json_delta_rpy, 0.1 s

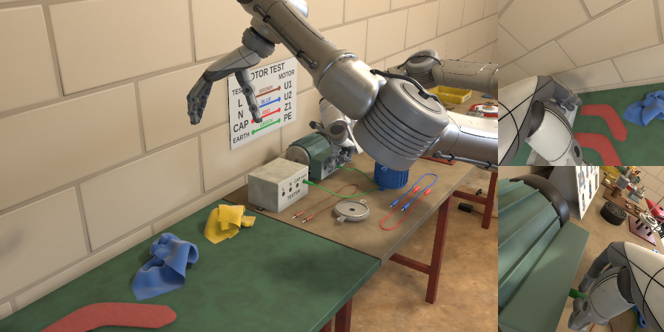R 691 -360 59, 14 5 -99, -21 -97 -8, 2, tips 18 38 121, 19 65 122, 7 48 68, -11 47 60. L 611 453 512, 0 0 -100, -89 -46 0, 104, tips 9 10 133, 25 -112 135, 6 -113 135, -11 -113 131. Camera 64 1250 833, 48 -77 -41, -85 -52 -2

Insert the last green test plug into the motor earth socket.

{"right": {"grip": 0.09, "thumb": {"thumb_x": -0.1, "thumb_y": -0.9, "thumb_z": 0.9}, "middle": {"middle_x": 0.0, "middle_y": -1.0, "middle_z": 2.2}}}
